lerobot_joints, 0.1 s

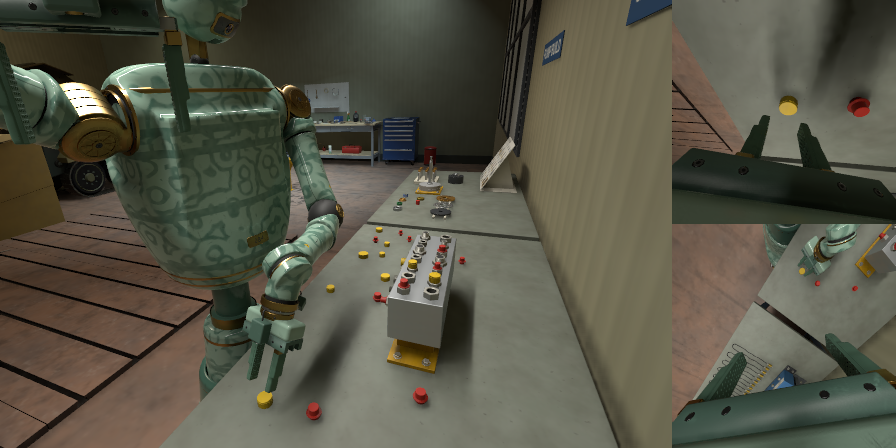R joints 142 59 -114 102 -110 131 -162, 382 -333 1383, 0 0 -100, 42 91 0, 110. L joints 31 -4 -68 80 60 -86 2, 309 -160 916, -1 -42 -91, 100 0 -1, 40. Torso joints 492. Base. Camera 732 -460 1395, -58 74 -34, 80 60 -4
{"right_j1.pos": 142.2, "right_j2.pos": 59.1, "right_j3.pos": -114.2, "right_j4.pos": 102.3, "right_j5.pos": -109.7, "right_j6.pos": 131.3, "right_j7.pos": -161.5, "right_grip.pos": 100, "left_j1.pos": 30.6, "left_j2.pos": -4.5, "left_j3.pos": -67.8, "left_j4.pos": 79.7, "left_j5.pos": 59.8, "left_j6.pos": -85.6, "left_j7.pos": 1.8, "left_grip.pos": 36, "t1.pos": 492.0, "forward.pos": 0.0, "left.pos": 0.0, "turn_left.pos": 0.0}

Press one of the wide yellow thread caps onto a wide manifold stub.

{"right_j1.pos": 142.1, "right_j2.pos": 59.1, "right_j3.pos": -114.2, "right_j4.pos": 102.3, "right_j5.pos": -109.7, "right_j6.pos": 131.3, "right_j7.pos": -161.5, "right_grip.pos": 100, "left_j1.pos": 30.3, "left_j2.pos": -5.0, "left_j3.pos": -68.1, "left_j4.pos": 75.7, "left_j5.pos": 58.6, "left_j6.pos": -81.7, "left_j7.pos": -1.6, "left_grip.pos": 36, "t1.pos": 492.0, "forward.pos": 0.0, "left.pos": 0.0, "turn_left.pos": 0.0}
